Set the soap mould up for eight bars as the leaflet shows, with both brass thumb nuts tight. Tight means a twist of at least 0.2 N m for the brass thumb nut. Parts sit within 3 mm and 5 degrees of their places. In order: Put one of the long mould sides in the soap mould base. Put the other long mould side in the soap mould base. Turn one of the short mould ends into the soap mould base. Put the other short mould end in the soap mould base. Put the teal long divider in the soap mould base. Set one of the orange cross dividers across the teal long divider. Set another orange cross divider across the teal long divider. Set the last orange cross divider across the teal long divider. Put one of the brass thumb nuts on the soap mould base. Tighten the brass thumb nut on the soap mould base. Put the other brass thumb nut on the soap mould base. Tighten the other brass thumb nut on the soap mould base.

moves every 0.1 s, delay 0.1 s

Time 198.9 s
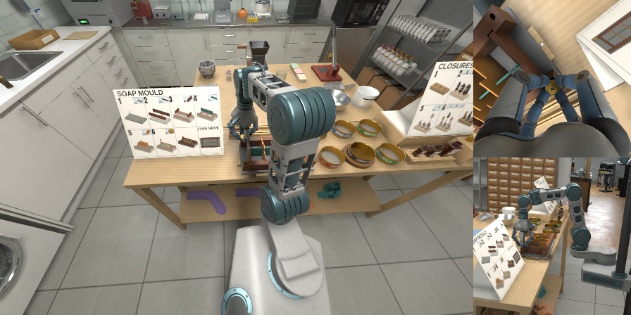C553 R506629380500600500499500600020t500481657i520500657m500520657r481500656e526548312

R499499501500553500500
R499499501500553500500
R499499501500552500500
R499499501500552500500
R499499501500553499500
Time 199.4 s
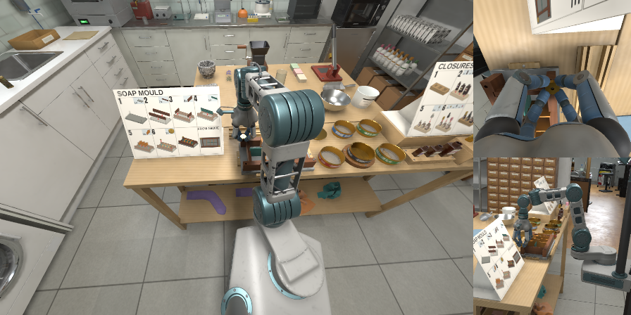C553 R505629380500600500581500558020t500481657i520500657m500520657r481500656e522548311

R499499501500553499500
R499499501501553500500
R500498501501553500500
R500498501500552500500
R500499501500548500500
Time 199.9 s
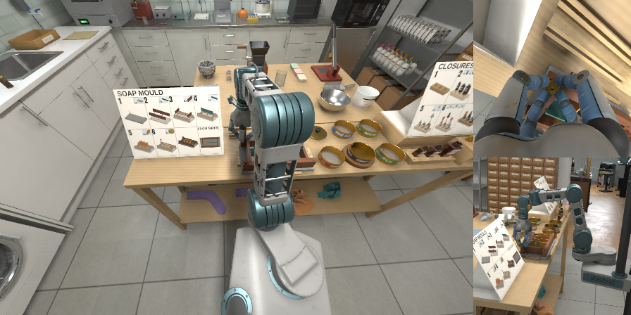C553 R505629380500600500594500465020t500481657i520500657m500520657r481500656e518549311

R500498501501540500500
R500498501501527500500
R500499501500512500500
R500498501500503500500
hold
